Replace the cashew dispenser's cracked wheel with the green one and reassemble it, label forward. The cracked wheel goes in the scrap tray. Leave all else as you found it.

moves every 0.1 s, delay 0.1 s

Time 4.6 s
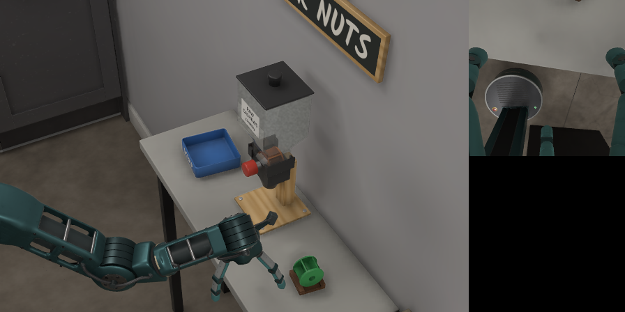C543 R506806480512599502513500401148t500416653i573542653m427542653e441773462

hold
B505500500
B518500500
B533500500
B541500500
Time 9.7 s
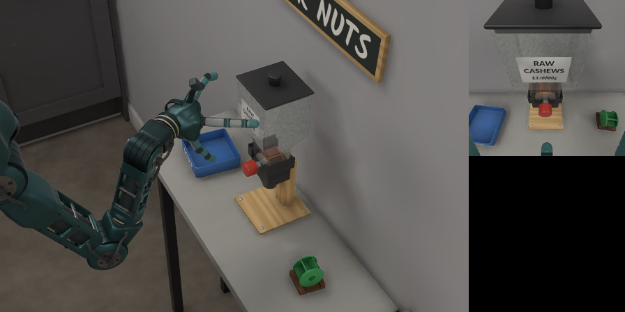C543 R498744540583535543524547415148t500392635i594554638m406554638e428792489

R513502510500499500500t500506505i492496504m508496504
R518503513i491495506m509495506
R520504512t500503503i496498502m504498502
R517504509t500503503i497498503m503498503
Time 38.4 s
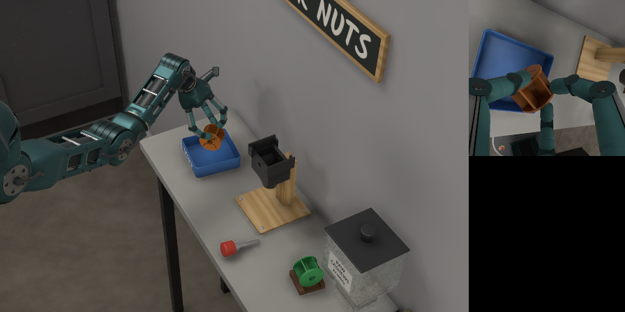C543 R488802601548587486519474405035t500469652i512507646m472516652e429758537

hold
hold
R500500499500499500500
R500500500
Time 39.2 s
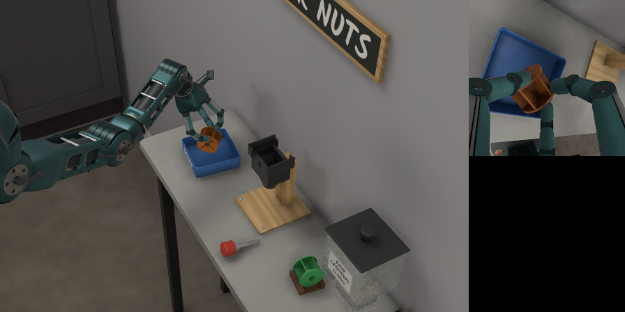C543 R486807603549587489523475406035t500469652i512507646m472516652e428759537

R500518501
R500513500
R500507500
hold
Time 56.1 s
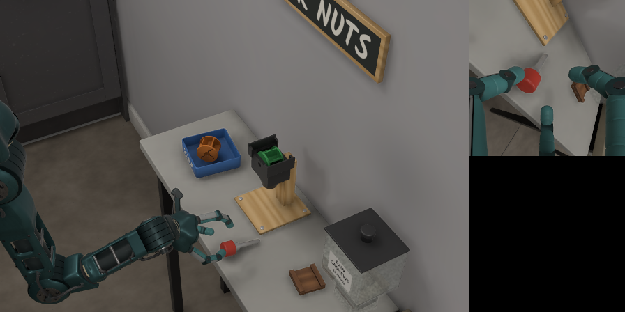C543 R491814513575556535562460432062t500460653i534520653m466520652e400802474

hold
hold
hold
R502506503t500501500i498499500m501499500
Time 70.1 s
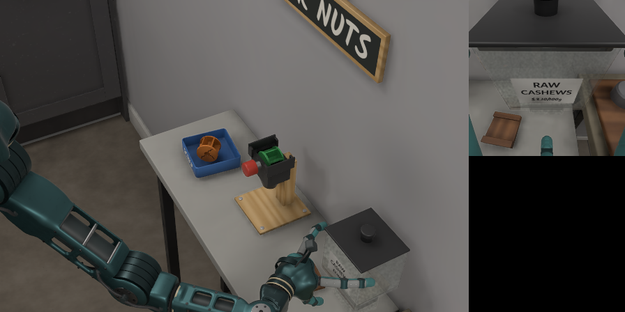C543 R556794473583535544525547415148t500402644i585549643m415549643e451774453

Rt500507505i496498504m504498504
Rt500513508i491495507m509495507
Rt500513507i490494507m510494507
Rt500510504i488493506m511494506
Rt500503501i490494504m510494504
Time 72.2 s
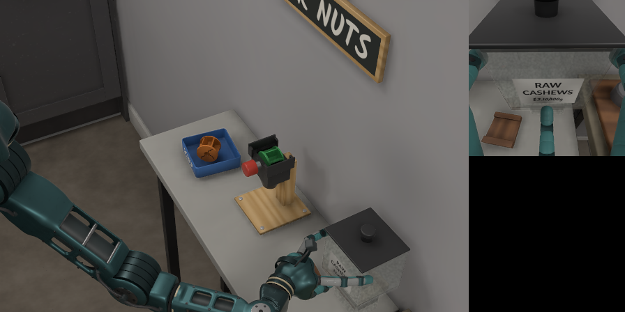C543 R556793473583535544525547415122t500418651i576544651m467519651e451774453

Rt500522504i474485507m518489493
Rt500524504i472485507m517490493
Rt500523504i474486507m510494496
Ri474486507m503498500
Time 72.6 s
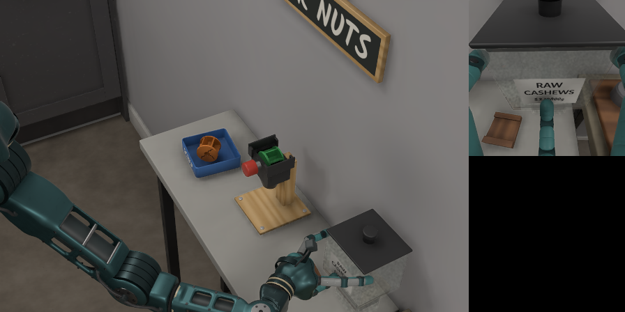C543 R556793473583535544525547415109t500419652i575544650m482510646e450774453

Ri473486507m500500501
Ri473486507
R500496500t500521504i472486507
R500488500i472486508
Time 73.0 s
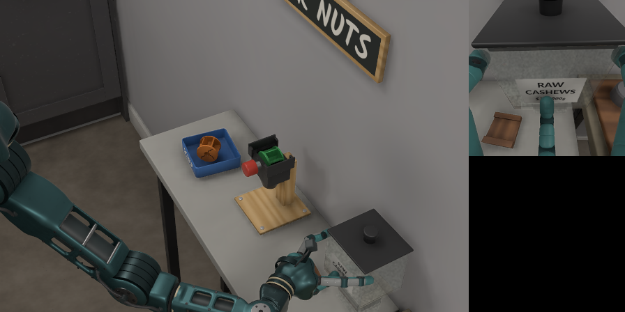C543 R556793473583535544525547415108t500420651i576544650m485509646e450774453

R501475500t501521504i472486508
R500463500t501521504i471487508
R499453500t501521504i471487508
R499447500t501521504i471487508m501500500
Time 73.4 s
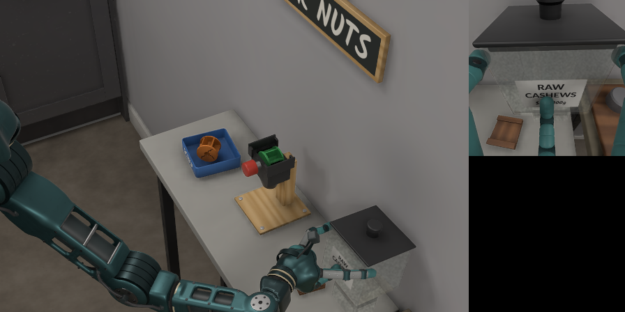C543 R557785473583536543524547415108t500420652i576544650m485509646e450774453

R499444500t501521504i471487508m501501500
R499444500t501521504i471487507m501501500
R497447503t501521504i470488507m501501500
R493448509501500498500t501521504i470488508m501502501
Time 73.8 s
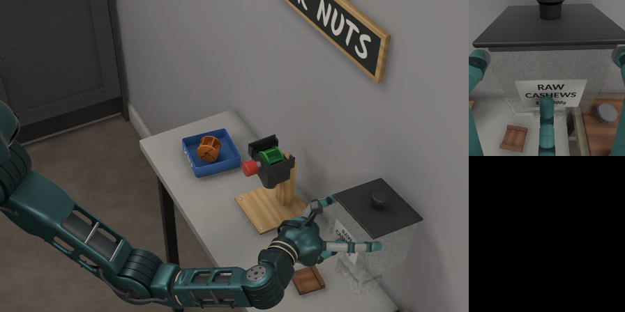C543 R556763473582536543524546415108t500420652i576544650m485509646e453771452

R485455520502500497500t501521504i470488508m501502501
R478466530t501521504i470488508m502502501
R473476538502500497500t501521504i470488508m502503500
R471481541502500496500t501521504i469488508m502503500
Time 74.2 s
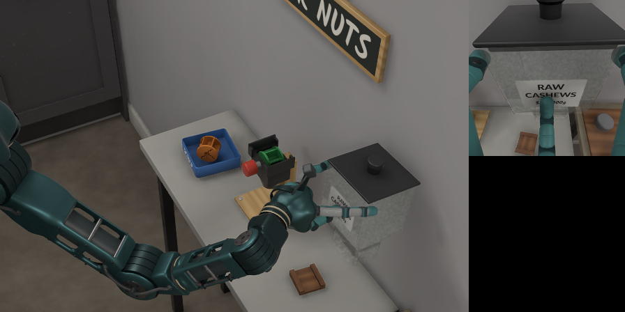C543 R551745480583535544525547415107t500420652i576544650m485509646e455770455

R470484542502500496500t501521504i469488508m502503500
R469485542502500497500t501521504i469489508m502504500
R469486542502500497500t501521504i469489508m502504500
R469489542502500496500t501520504i469489508m502504500
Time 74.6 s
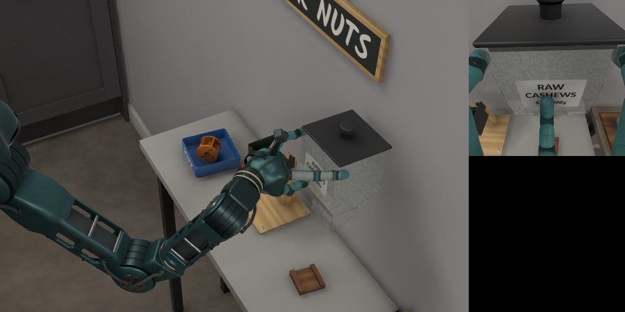C543 R539738498584531544526548416107t500420652i576544650m485509646e450777464

R469492543502500496500t501520504i469489508m503504501
R468495543502500497500t501520504i469489508m503504501
R468497543502499497500t501520504i468489508m503505501
R469500543502499496500t501519504i468489508m503505500
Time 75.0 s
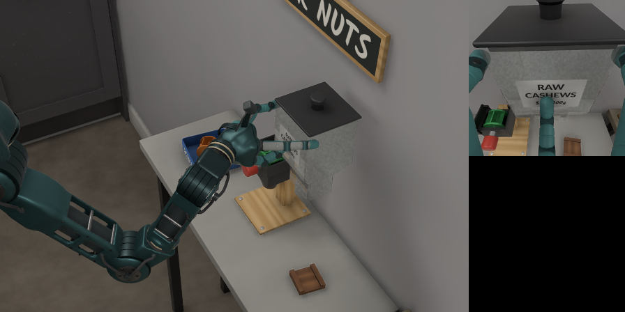C543 R527735516586527544527549417107t500420651i576544650m485509646e445783475

R469501543503500496500t501519504i468489508m503505500
R469501543503500496500t502519504i468489508m503505500
R470502540t502519504i468489508m503505501
R474502535502499497500t502518504i468489508m503505501
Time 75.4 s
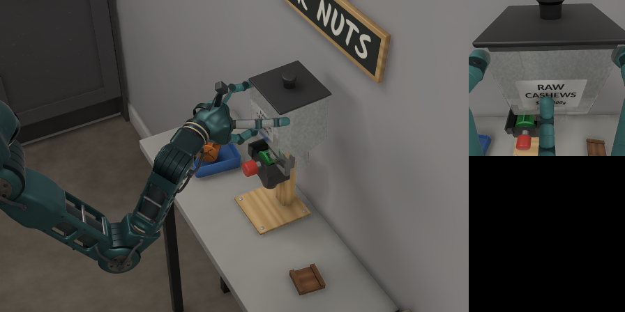C543 R514735534587522545529551419108t500420651i576544650m485509646e436788485

R481505526t502518504i468489508m503506501
R489509515501500498500t502518504i468489508m503506500
R495509506t502518504i468489508m503506500
R498505501t502518504i468489508m503506500
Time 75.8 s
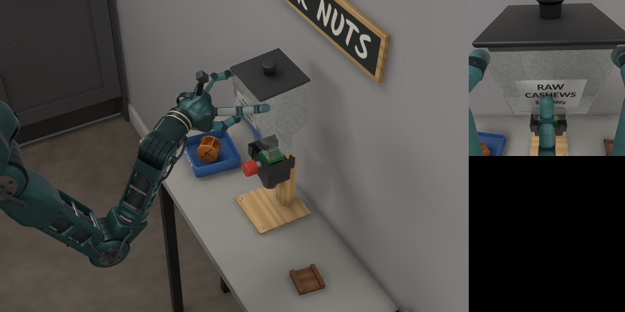C543 R506738546587519545530551420108t500419651i576544650m485509646e428791491

Rt502518504i467489508m503506501
Rt502518504i467489508m503506501
Rt502517504i467490508m503506501
Rt502517504i467490508m503507501
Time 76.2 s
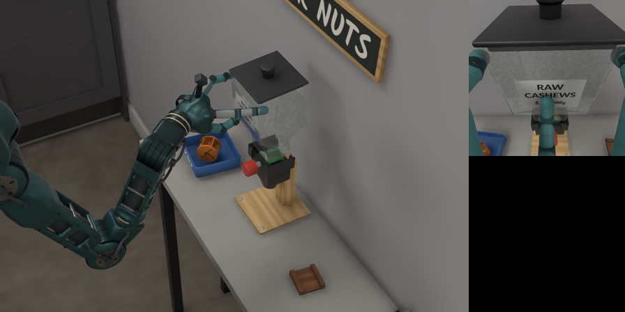C543 R505740546587519545530551420108t500419651i576544650m485509646e427792490

Rt502517503i468490507m503507500
R499498499t502518503i468490507m503507500
Rt502518504i468490507m503507501
Rt502517504i468490507m503507501
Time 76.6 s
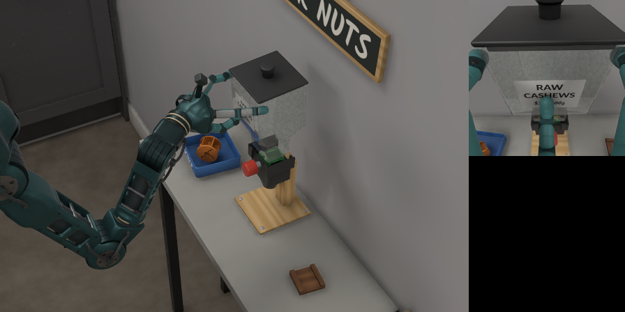C543 R505739546587519545530551420108t500418651i575543650m484509645e427792490

Rt502517504i468490507m503507501
Rt502517504i468490507m503507501
Rt502517504i468491507m503507501
R499501500501500498500t502517504i468491507m503507501
R499504500501500497500t502517504i468491507m503507501
R499506499501500497500t502517504i468491507m503507501
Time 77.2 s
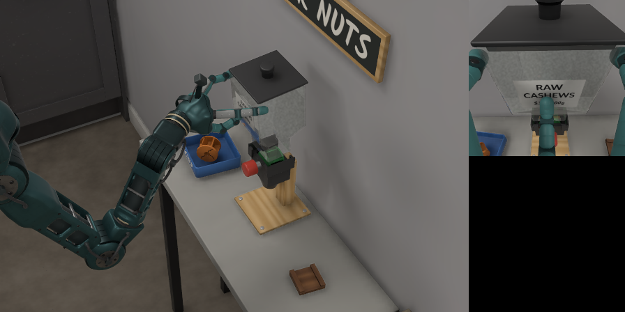C543 R505740546587518545531551420108t500418651i575543650m484509646e426792490

R499505499t502517504i468491507m503507501
R499505499500500498500t502517504i468491507m503507501
R499504500t502517504i468491507m503507501
R499504499t502517504i468491507m503507501
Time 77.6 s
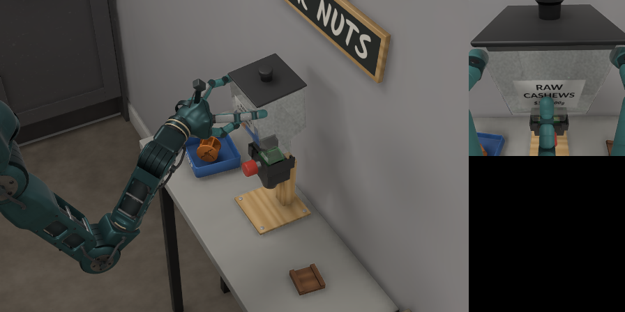C543 R505743546588516545532550420108t500418651i575543650m484509646e424794489

R499502499t502517504i468491507m503507501
R498501498t502517504i468491507m503507501
R498499499500500500500t502517504i468491507m503507501
R499498500500500501500t502517504i468491507m503507501
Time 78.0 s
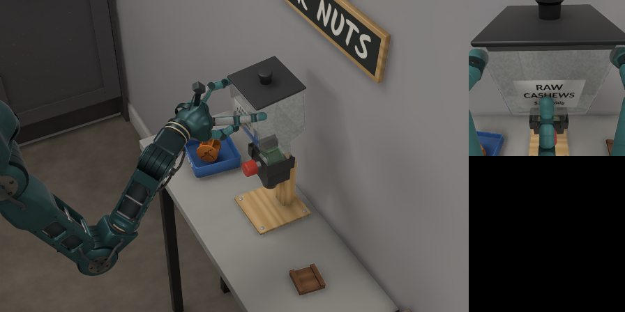C543 R505744546588516545532550420108t500418651i575543650m484509646e422795488

R501497501499500502500t502517504i468492507m503507501
R503498502498500503500t502517504i468492507m503507501
R504498502498500503500t502517504i468492507m503507501
R504498502499500503500t502517504i468492507m503507501
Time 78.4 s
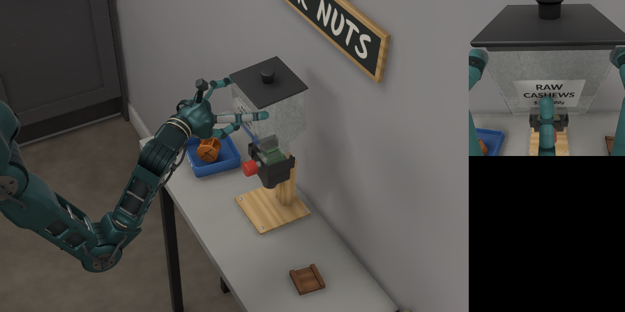C543 R506744546587521545530550419108t500418651i575543651m484509646e425793489

R504498502499500503500t502517504i468492507m504507501
R504500502499500502500t502517504i468492507m504507501
R503502501499500501500t502517504i468492507m504507501
R502504501499500501500t502517504i468492507m504507500
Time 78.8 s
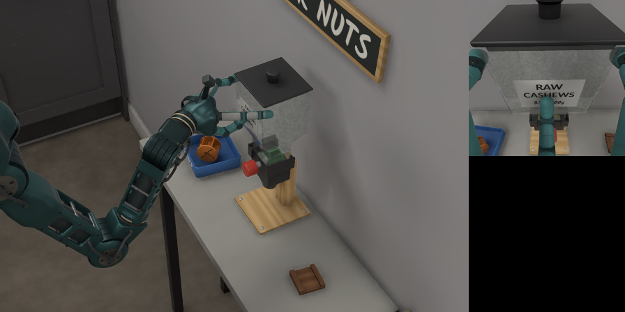C543 R508744547586526544528550418108t500418651i575543651m484509646e428791491

R502504501t502517504i468492507m504507500
R501504501t502516504i468492507m504507500
R500503500t502516504i468492507m504507501
R500501500t502516504i468492507m504507501
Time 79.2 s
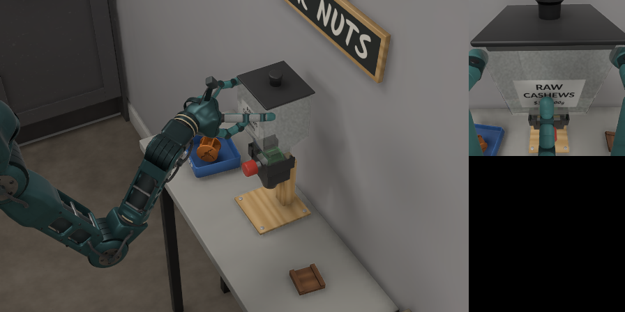C543 R509746548586527544527549417108t500417651i575543651m484509646e428791491

R500500500t502517504i467492507m503507501
Rt502517504i467493507m503507501
Rt502517504i467493507m503507501
R500501500500500500500t501508503i485495505m501503501
Rt500499500i500500501m500500501
Ri501500500m499501500
Rt500499500i501501500m498501500
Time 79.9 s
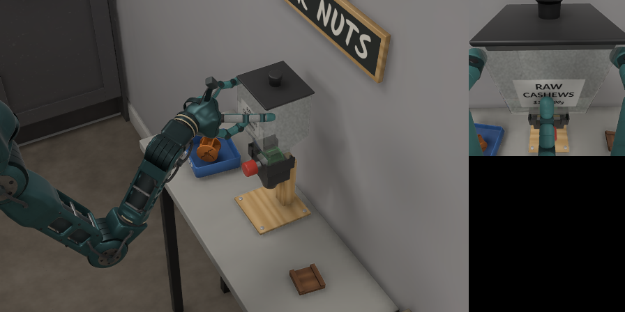C543 R509746548586528544527549417110t500416650i576544650m484509646e428791491

R500500500t500499500i501500500m497502500
Rt500498499i501501499m497502500
Rt500499501i505503497m485508504
Rt500498501i509505493m474515506
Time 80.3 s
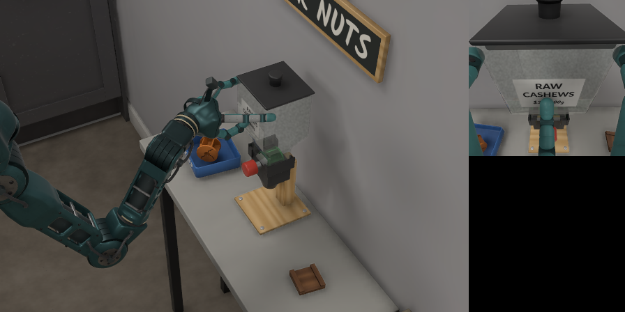C543 R509746548586527544527549417115t500413650i578545650m482510646e428791491

Rt500495499i511507490m465520505
Rt500492496i513507490m463521503
Rt500489492m465520497
Rt500488490m469518490
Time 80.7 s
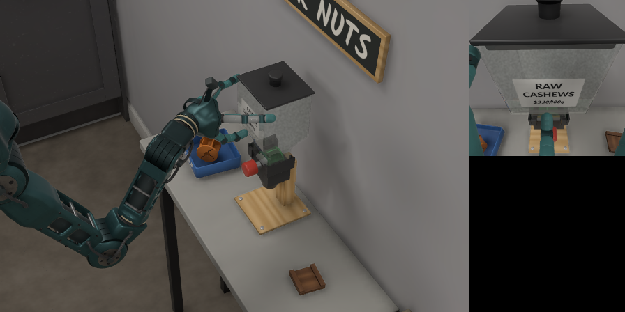C543 R509746548586527544527549417148t500408649i589552641m446531654e428792491

Rt500494495
Rt500499499
Rt500503502
Rt500504503
